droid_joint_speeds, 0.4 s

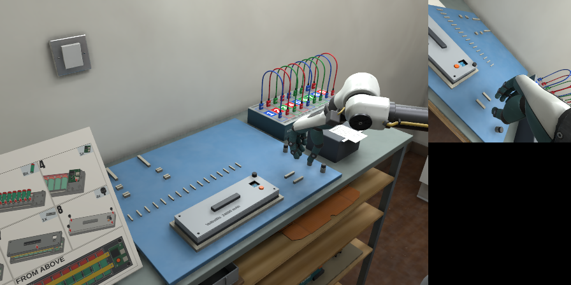R joints -9 56 108 39 -58 26, 430 -460 81, 0 0 -100, 99 -12 0, 20, tips 15 29 125, 21 64 125, 4 65 125, -13 65 121, -27 67 110. Torso joints 430. Base. Camera 220 334 595, 45 -73 -51, -86 -51 -1

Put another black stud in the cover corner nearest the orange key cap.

[-0.15, -0.02, 0.08, -0.64, -0.43, 1.29, 0.78, 0.000, 0.000, 0.000, 0.000, 0.000, 0.000, 0.000, 0.000, 0.000, 0.000, 0.000, 0.000, 0.000, 0.000, 0.000, 0.000, 0.000, 0.000, 0.000]
